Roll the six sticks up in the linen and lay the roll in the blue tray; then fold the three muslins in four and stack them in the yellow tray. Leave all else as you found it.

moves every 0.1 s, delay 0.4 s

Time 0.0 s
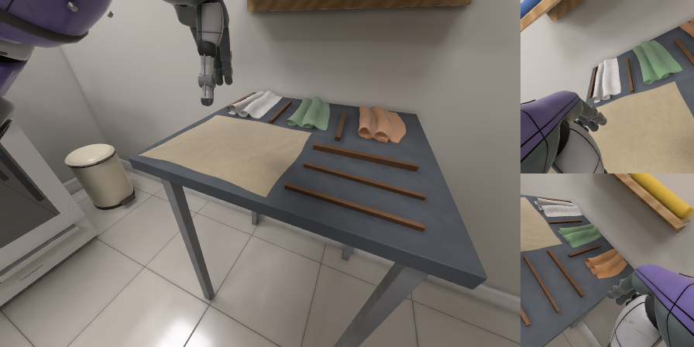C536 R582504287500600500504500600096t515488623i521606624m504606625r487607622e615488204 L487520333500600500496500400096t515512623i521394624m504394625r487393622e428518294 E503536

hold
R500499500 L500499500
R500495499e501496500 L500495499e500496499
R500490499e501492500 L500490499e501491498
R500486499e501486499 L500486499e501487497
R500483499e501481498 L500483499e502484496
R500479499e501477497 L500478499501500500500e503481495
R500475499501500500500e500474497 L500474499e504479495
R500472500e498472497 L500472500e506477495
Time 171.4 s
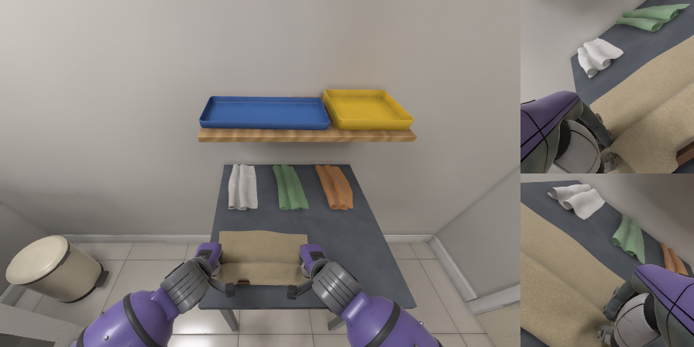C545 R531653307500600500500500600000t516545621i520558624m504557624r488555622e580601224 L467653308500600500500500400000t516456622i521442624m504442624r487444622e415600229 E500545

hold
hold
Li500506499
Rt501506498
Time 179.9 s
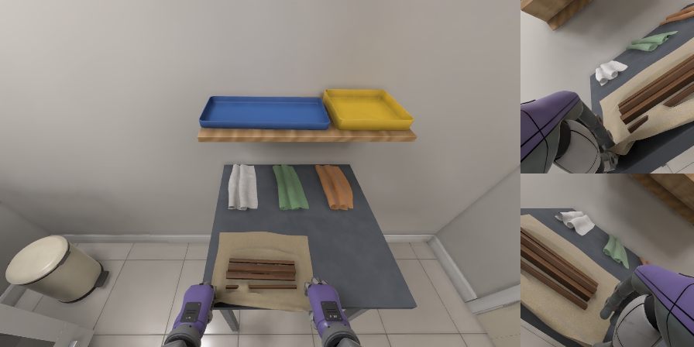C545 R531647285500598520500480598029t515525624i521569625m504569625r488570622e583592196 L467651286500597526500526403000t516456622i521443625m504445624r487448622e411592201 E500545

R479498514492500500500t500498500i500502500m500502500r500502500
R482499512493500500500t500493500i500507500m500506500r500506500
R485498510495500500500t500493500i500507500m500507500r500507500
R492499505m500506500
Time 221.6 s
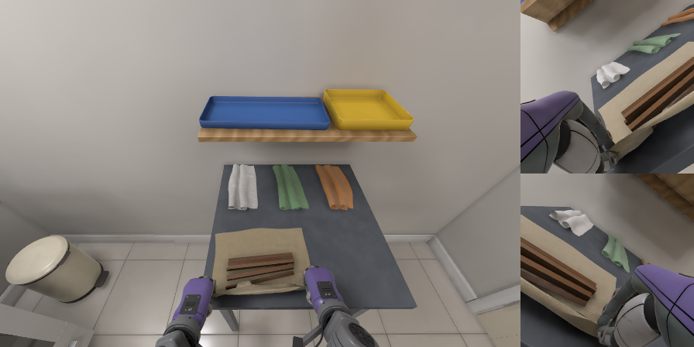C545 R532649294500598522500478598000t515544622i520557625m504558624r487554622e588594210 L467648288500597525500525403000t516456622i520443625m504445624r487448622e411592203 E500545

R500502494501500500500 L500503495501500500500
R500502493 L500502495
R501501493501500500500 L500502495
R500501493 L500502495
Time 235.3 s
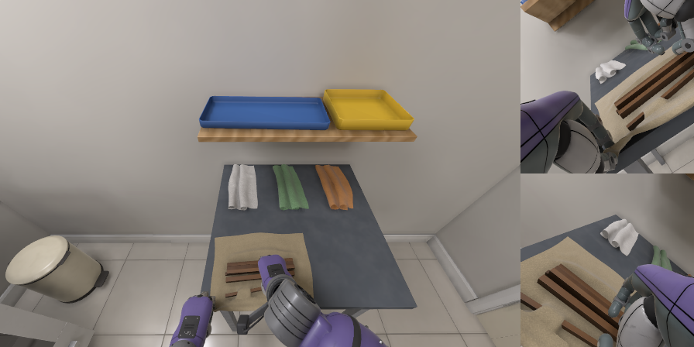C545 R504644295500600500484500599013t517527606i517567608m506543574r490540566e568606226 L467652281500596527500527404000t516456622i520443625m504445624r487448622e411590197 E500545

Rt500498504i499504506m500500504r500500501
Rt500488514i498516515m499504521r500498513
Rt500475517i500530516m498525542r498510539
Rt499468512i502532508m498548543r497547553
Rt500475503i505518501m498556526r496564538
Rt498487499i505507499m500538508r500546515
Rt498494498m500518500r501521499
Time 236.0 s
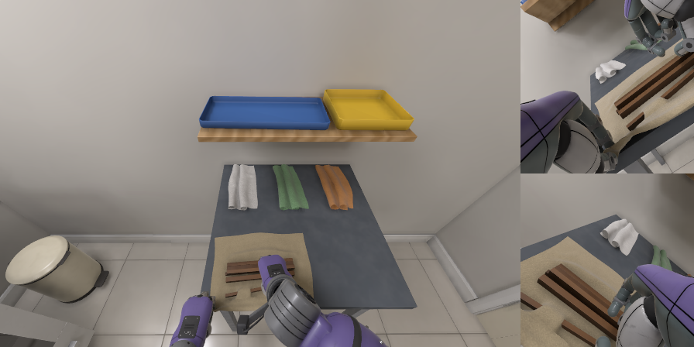C545 R504644295500600500484500599020t518523612i516574616m506543582r490539570e568606226 L467652281500596527500527404000t516456622i520443625m504445624r487448622e411590197 E500545

Rt498497499r501510498
Ri500501500
hold
Rr500502500
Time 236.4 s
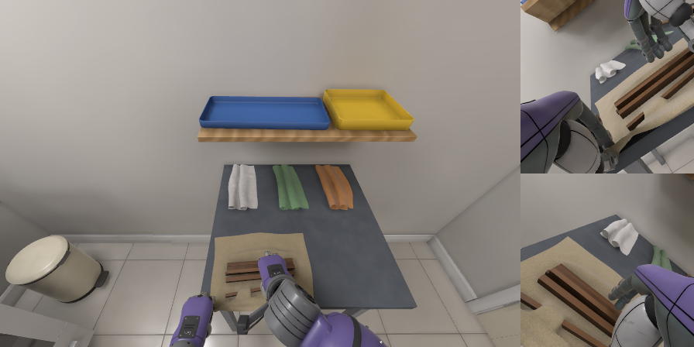C545 R504644295500600500484500599096t517490624i520604625m504601626r487596623e568606226 L467652281500596527500527404000t516456622i520443625m504445624r487448622e411590197 E500545

Rr500501500
hold
hold
hold
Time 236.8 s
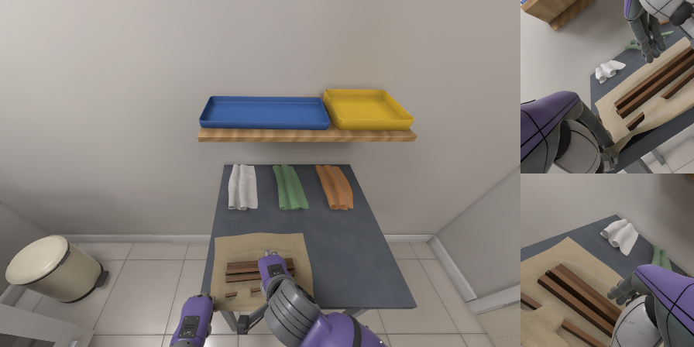C545 R504644295500600500484500599096t515487623i521604625m504606625r488607622e568606226 L467652281500596527500527404000t516456622i520443625m504445624r487448622e411590197 E500545

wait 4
Rt500502501i500499500m500499500r500498500
Ri500499500
R499501501t500505501i500498500m500496500r500496500
Rt500508502m500498501
R499501500t500503501i500504499m500498500r500499500
R499501500t500503500i500502499m500495500r500496500
R499502500t500503500r500495500
Ri500497499m500495500r500495500
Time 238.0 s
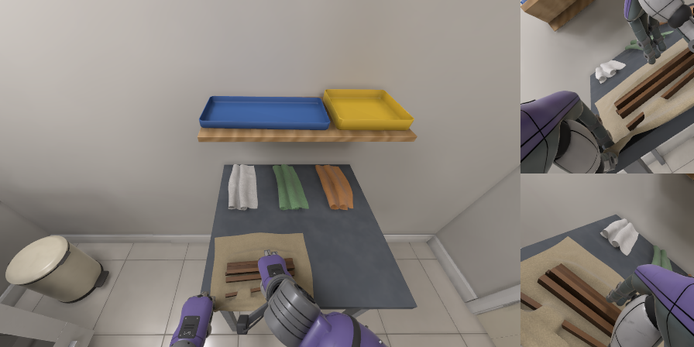C545 R504644295500600500484500599094t515492624i521598626m504603625r488603622e568606226 L467652281500596527500527404000t516456622i520443625m504445624r487448622e411590197 E500545

R499501500t500504500i500497500m500495500r500495500
R499501500i500496500m500495500r500495500
R499502500t500503500i500495500m500495500r500495500
R499502500501499500500t500503500m500495500r500495500
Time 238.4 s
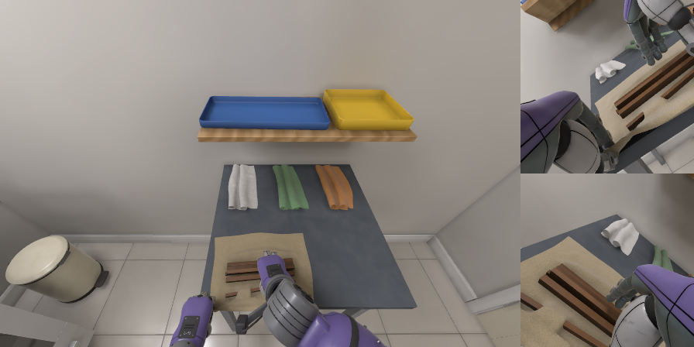C545 R503645295500600500484500599087t515497625i521599626m504599625r488599622e568606226 L467652281500596527500527404000t516456622i520443625m504445624r487448622e411590197 E500545

Rt500507500i500494500m500495500r500495500
R500501500500500500500t500503500m500495500r500495500
R500502500t500506500i500492500m500495500r500495500
R499502500t500502500i500496500m500495500r500495500
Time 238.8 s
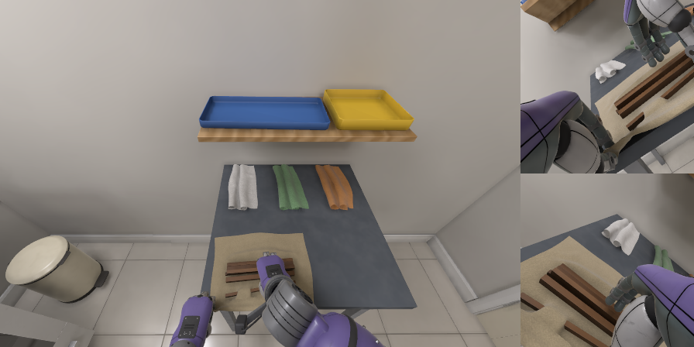C545 R503645295500600500484500599077t515501625i521593626m504592625r488592622e568606226 L467652281500596527500527404000t516456622i520443625m504445624r487448622e411590197 E500545

Rt500506500i500496500m500495500r500495500
R499501500t500508500i500496500m500495500r500495500
R499501500t500510500i500496500m500495500r500495500
R499502500t500503500i500495500m500495500r500495500
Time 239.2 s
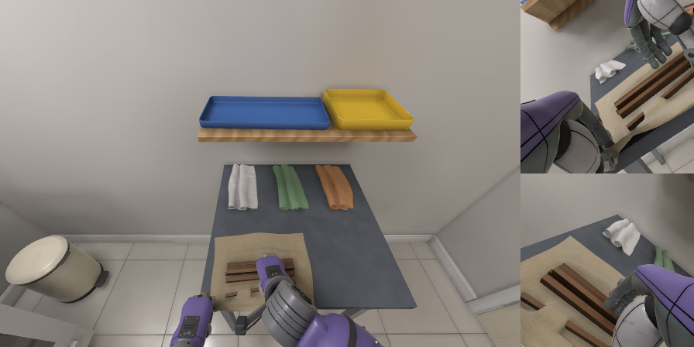C545 R503646295500600500483500599064t515507625i521586626m504586625r488586622e568606226 L467652281500596527500527404000t516456622i520443625m504445624r487448622e411590197 E500545

R499502500t500503500i500495500m500495500r500495500
R500502500t500503500i500495500m500495500r500495500
R500502500i500494500m500495500r500495500
R500503500t500505500i500494500m500495500r500495500
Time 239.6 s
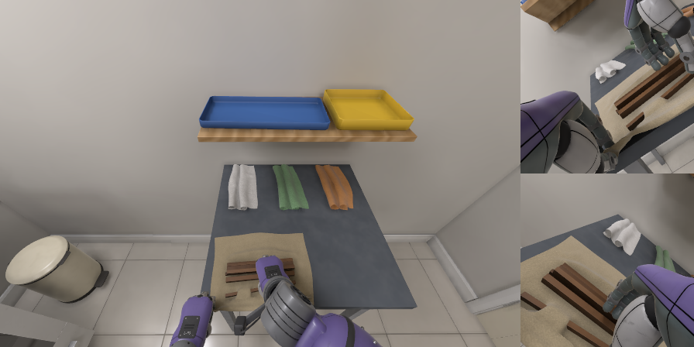C545 R502646295500600500483500599052t515514625i521582626m504580625r488580622e567606226 L467652281500596527500527404000t516456622i520443625m504445624r487448622e411590197 E500545

R499503500t500505500i500494500m500495500r500495500
R499503500t500506500i500495500m500496500r500496500
R500503500t500506500i500494500m500495500r500495500e503499503
R500502500t500506500m500496500
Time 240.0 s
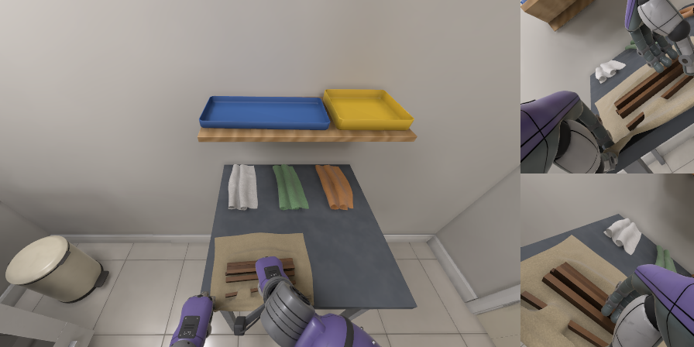C545 R502647295500600500483500599040t515518625i521574626m504573625r488573622e567606226 L467652281500596527500527404000t516456622i520443625m504445624r487448622e411590197 E500545

R500502500t500506498i500496499m500498499r500495500
R499502500t500502500i500498500m500499500r500499500
R499503500t500501500r500497500
Rt500504499i500498499m500499500
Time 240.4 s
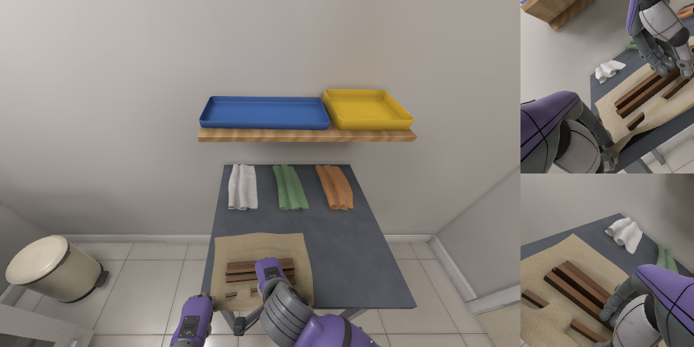C545 R502648295500600500483500599027t515525625i521567626m504567625r488567622e567606226 L467652281500596527500527404000t516456622i520443625m504445624r487448622e412590197 E500545

Rt500503500i501497500m500497500
Rt500502500i500498500m500499500
Rt500499500i500501500
R500501500t500501500i500499500m500499500
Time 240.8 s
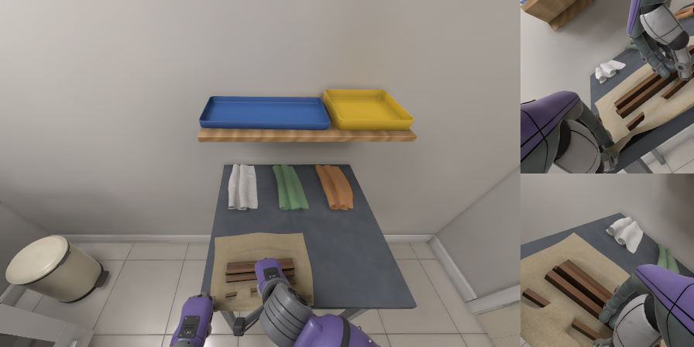C545 R502649295500600500483500599021t515529625i520564626m504566625r488564622e567606226 L467652281500596527500527404000t516456622i520443625m504445624r487448622e412590197 E500545

Rt500505499i500497500m500498500
Rt500499500i500501500m500501500
Rt500503499i500498499m500499499
Rt500498501i500501500m500498500
hold
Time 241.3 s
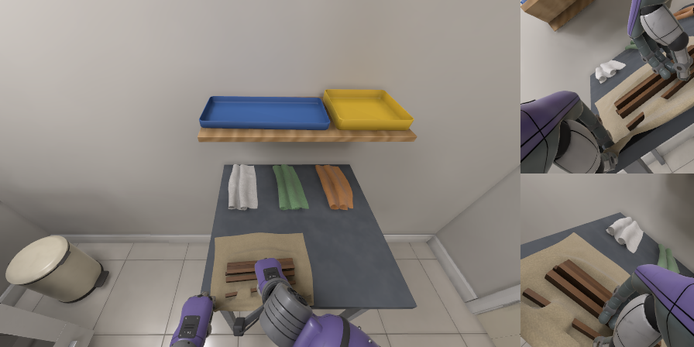C545 R502650295500600500483500599017t515531624i521562625m504564625r488562622e567606226 L467652281500596527500527404000t516456622i520443625m504445624r487448622e412590197 E500545

R500502499501500500500
R501503498502500500500
R501504498503500501500
R500503499
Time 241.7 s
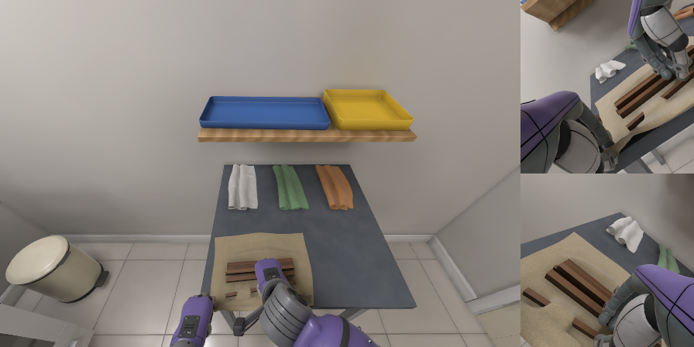C545 R502650295500600500483500599013t515533624i521561625m504562625r488562622e567606226 L467652281500596527500527404000t516456622i520443625m504445624r487448622e411590197 E500545

R500503499
R500503499
R500503499
R500503500
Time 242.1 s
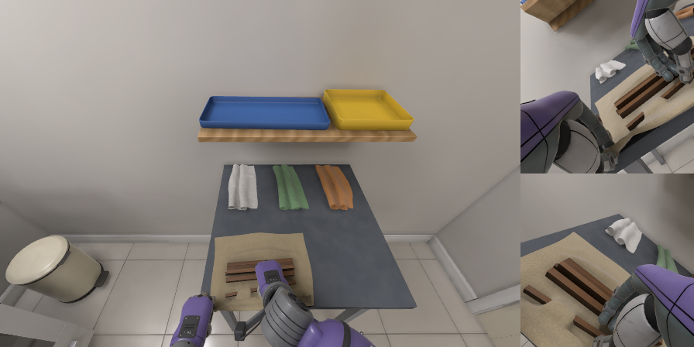C545 R502651295499600503483497599014t515532625i521561625m504561625r488562622e568606225 L467652281500596527500527404000t516456622i520443625m504445624r487448622e412590197 E500545

R500503500
R500502500
R500502500
hold
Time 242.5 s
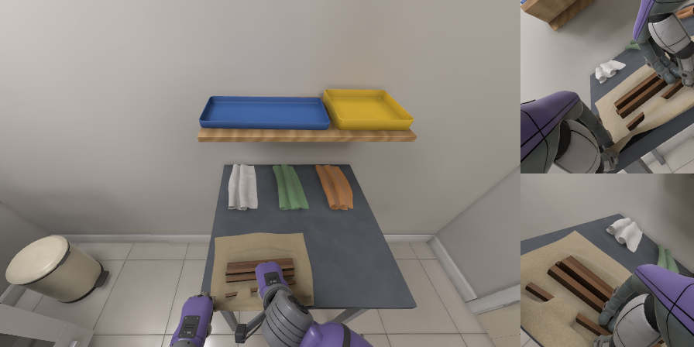C545 R502652294499600503483496599014t515532625i521561625m504561625r488562622e568606224 L467652281500596527500527404000t516456622i520443625m504445624r487448622e412590197 E500545

Rm500501500
hold
hold
Rm500501501
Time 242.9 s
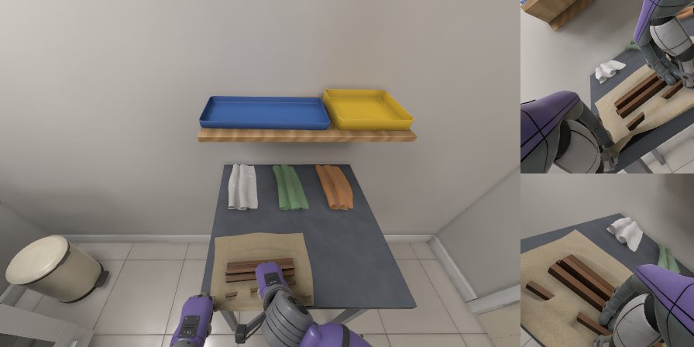C545 R502653295499600504483496599014t515532625i521561625m504561625r488562622e568606224 L467652281500596527500527404000t516456622i520443625m504445624r487448622e411590197 E500545

Rt500506500i500496501m500496501r500495500
Ri500496500
Rt500506500i500494500m500495500r500495500
Rt500506500i500493500m500494500r500495500
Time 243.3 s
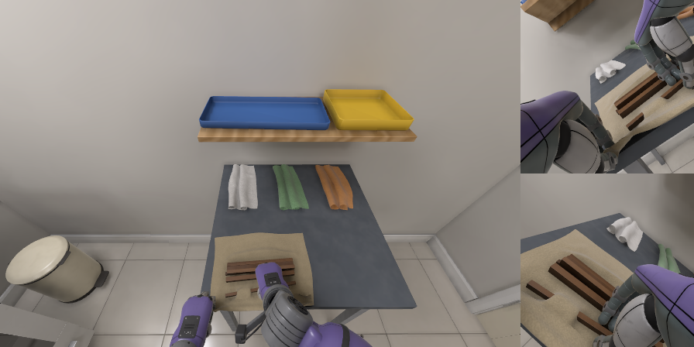C545 R502653295499600504483496599014t515532625i521561625m504561625r488562622e568606224 L467652281500596527500527404000t516456622i520443625m504445624r487448622e411590197 E500545

Rt500504499i500497499m500498499r500493500
Rt500510497i500494498m500495498r500492500
Rt500511497i500493498m500495498r500493500
Rr500498499
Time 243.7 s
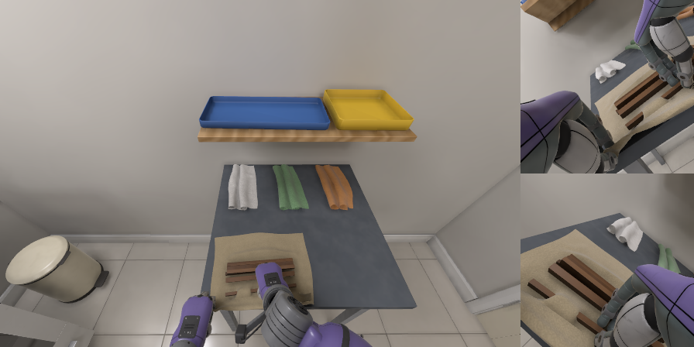C545 R502653295499600504483496599006t515536625i521557626m504557626r488557622e568606224 L467652281500596527500527404000t516456622i520443625m504445624r487448622e412590197 E500545

Ri499493498r500497499
hold
hold
hold
